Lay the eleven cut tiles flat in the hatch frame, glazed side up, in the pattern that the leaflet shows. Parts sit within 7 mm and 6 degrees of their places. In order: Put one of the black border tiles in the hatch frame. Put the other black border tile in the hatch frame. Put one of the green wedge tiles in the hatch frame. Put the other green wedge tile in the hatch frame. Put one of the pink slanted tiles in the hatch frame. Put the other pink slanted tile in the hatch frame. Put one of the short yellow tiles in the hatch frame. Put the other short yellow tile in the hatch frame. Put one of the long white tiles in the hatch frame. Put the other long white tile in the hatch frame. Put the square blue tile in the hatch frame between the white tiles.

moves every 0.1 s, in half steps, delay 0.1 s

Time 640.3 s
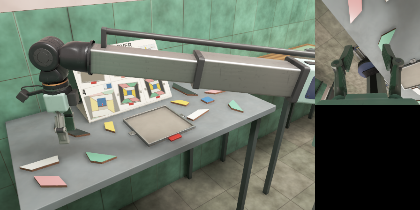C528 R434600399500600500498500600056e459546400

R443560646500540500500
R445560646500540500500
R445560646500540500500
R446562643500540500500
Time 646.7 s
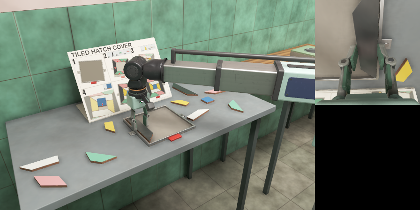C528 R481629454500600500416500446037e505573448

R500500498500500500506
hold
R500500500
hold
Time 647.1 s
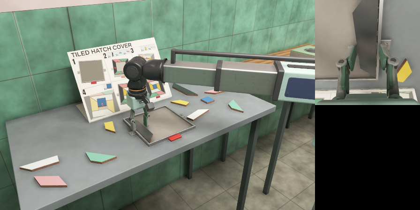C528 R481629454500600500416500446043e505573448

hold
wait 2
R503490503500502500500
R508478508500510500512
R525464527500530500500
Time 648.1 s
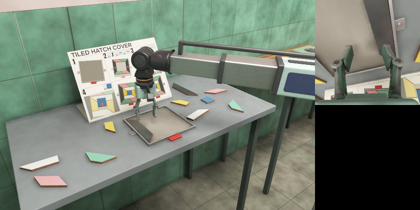C528 R489623464500600500402500480055e511567454

R600498625500632500500
R599500627500634500500
R597500630500636500500
R593500631500636498500
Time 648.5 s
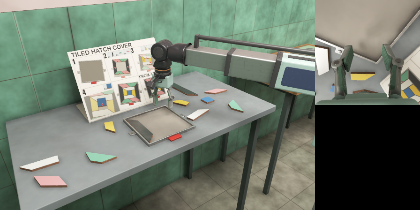C528 R505622485499600500416500554055e526567472

R590500633500634498500
R584500637502634498500
R579500640502634498500
R572504644502636500500
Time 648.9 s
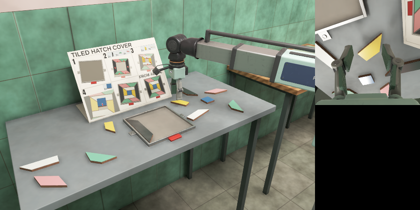C528 R521622508500600500480500598055e539567491

R560510646500634500500
R541518645500628500500
R523524636500616500500
R506524607502592498500
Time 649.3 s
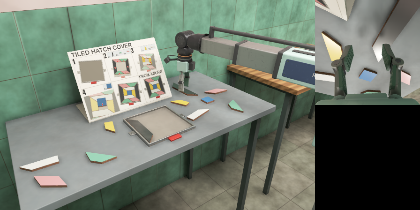C528 R530624533499600499554501584055e548568513

R496520575502564498500
R494512538502536500500
R495506515
hold
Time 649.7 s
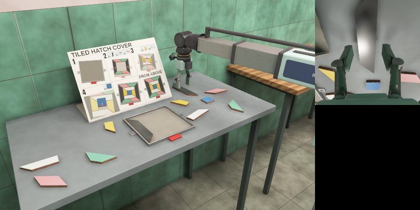C528 R530627545500600500581500559055e547571527

hold
hold
R499510496
R501520494500502500500
R501524494
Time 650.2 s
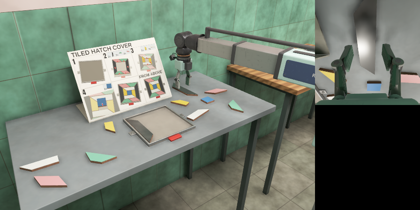C528 R530628545500600500581500558055e547571527

R501520496
R500514498
hold
hold
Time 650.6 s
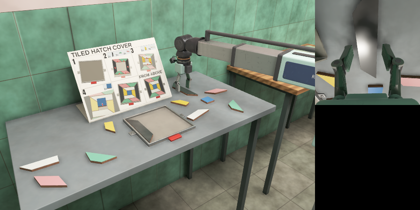C528 R530631544500600500582500557055e547574526

hold
R500500500500500500478
hold
hold
hold
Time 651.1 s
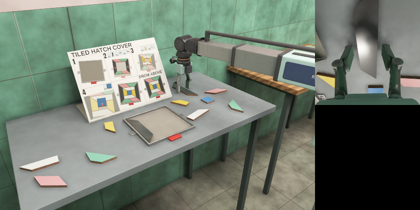C528 R530631544500600500582500557048e547575526

hold
hold
R500502500500500500496
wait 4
R500486500
R502470498
R507450486
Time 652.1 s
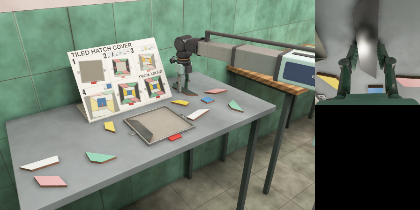C528 R530631544500600500582500557037e547575526

R515440466
R529452428
R539472393500502500500
R538488360
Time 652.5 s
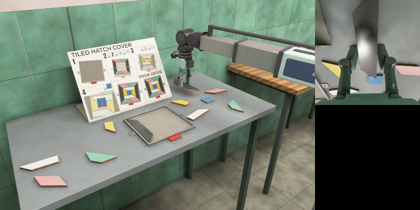C528 R532623539500600500582500557037e549567521

R527496340
R505500331498502500500
R480500330498504498500
R451504337
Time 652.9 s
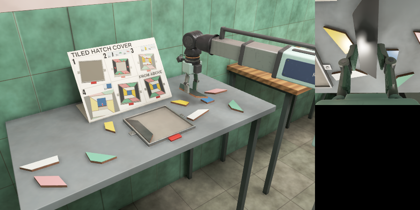C528 R537621514500600501583500556037e556566497

R426510347500504500500
R409518363
R404524384
R419524414498502500500
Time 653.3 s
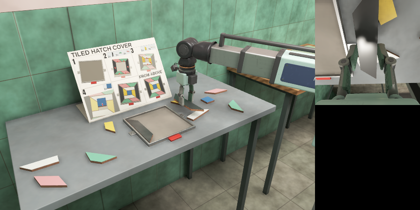C528 R526623487500600501584499554037e548567474

R440518444
R465510471
hold
hold
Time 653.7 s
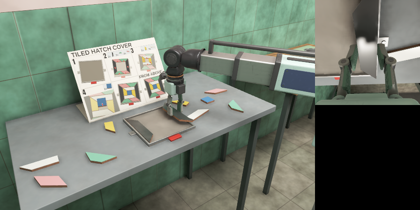C528 R515626475500600500584500554037e537570464

hold
hold
R504502501
R508504500
R508506498
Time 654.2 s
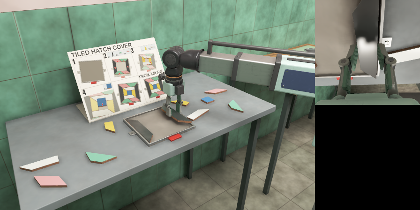C528 R514627475500600500584500554037e537571464

R506508499
R502510500
R500512500
R502510502
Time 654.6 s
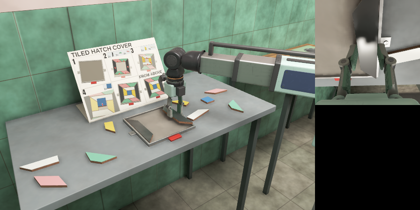C528 R515628475500600500584500554037e538572464

R502506502
hold
R502500502500500500510
R502500500500500500506
